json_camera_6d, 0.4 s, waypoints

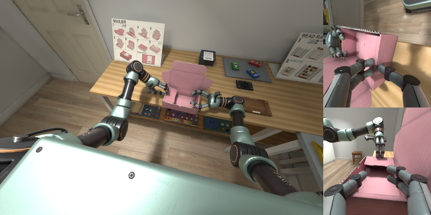R 193 -55 682, -97 -15 18, 21 -88 43, 42, tips 0 -30 146, 12 28 147, -12 29 146. L 20 -92 718, 69 47 55, -71 28 65, 7, tips 0 10 142, 12 -13 145, -12 -14 144. Base. Head 13 57. Camera 619, 0 -54 -84
{"right": {"position": [0.193, -0.055, 0.682], "rotation": [-0.092, -0.459, -0.884, 0.210, -0.877, 0.433], "gripper": 0.042, "thumb": [0.000, -0.030, 0.146], "index": [0.012, 0.028, 0.147], "middle": [-0.012, 0.029, 0.146]}, "left": {"position": [0.020, -0.092, 0.718], "rotation": [-0.154, 0.834, -0.529, -0.707, 0.281, 0.649], "gripper": 0.007, "thumb": [0.000, 0.010, 0.142], "index": [0.012, -0.013, 0.145], "middle": [-0.012, -0.014, 0.144]}, "base": [0.000, 0.000, 0.000], "head": [0.226, 1.000]}

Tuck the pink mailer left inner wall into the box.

{"right": {"position": [0.193, -0.047, 0.692], "rotation": [-0.082, -0.443, -0.893, 0.211, -0.883, 0.418], "gripper": 0.042, "thumb": [0.000, -0.031, 0.146], "index": [0.012, 0.028, 0.147], "middle": [-0.012, 0.028, 0.147]}, "left": {"position": [0.030, -0.077, 0.742], "rotation": [-0.251, 0.825, -0.506, -0.884, 0.017, 0.467], "gripper": 0.016, "thumb": [0.000, 0.017, 0.145], "index": [0.012, -0.016, 0.145], "middle": [-0.012, -0.019, 0.146]}, "base": [0.000, 0.000, 0.000], "head": [0.226, 1.000]}
